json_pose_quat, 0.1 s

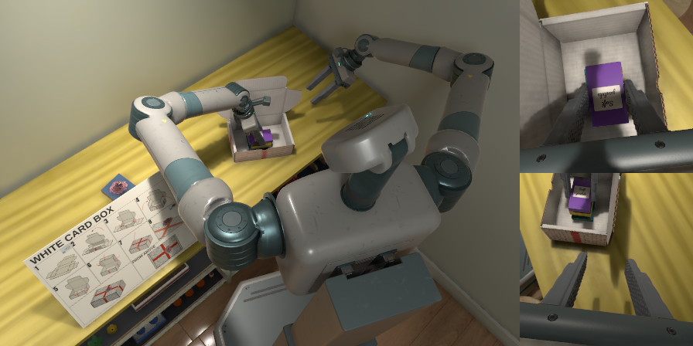R 667 -238 162, 4 57 -82, 99 -11 -3, 56. L 609 -32 55, -4 -39 -92, -100 9 0, 51. Base. Camera -229 350 1367, 45 -22 -86, -30 -95 8
{"right": {"position": [0.667, -0.238, 0.162], "rotation": [0.210, -0.714, -0.632, -0.217], "gripper": 0.056}, "left": {"position": [0.609, -0.032, 0.055], "rotation": [0.148, 0.661, -0.724, 0.134], "gripper": 0.051}, "base": [0.000, 0.000, 0.000]}

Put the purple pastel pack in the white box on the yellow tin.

{"left": {"position": [0.609, -0.033, 0.047], "rotation": [0.148, 0.663, -0.722, 0.134], "gripper": 0.047}}
